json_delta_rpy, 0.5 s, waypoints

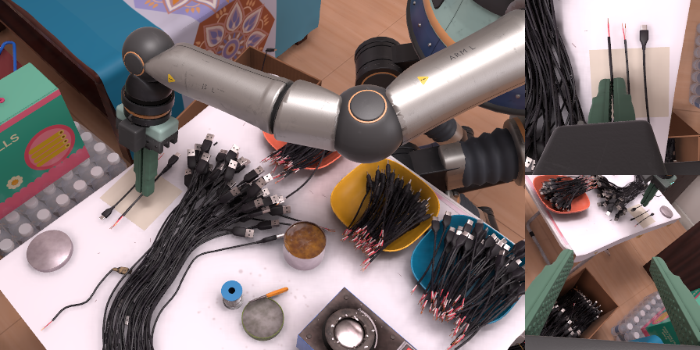R 461 -145 225, 10 87 -49, 93 9 35, 80. L 609 293 48, 18 25 -95, 83 -56 1, 2. Camera 422 748 756, 1 -56 -83, -100 0 -1

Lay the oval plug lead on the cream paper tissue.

{"right": {"position": {"x": -0.1, "y": 0.0, "z": 0.1}}, "left": {"position": {"x": 2.1, "y": 1.9, "z": -30.5}, "rotation": {"roll": 0.1, "pitch": -0.3, "yaw": 0.3}, "grip": 0.00}}
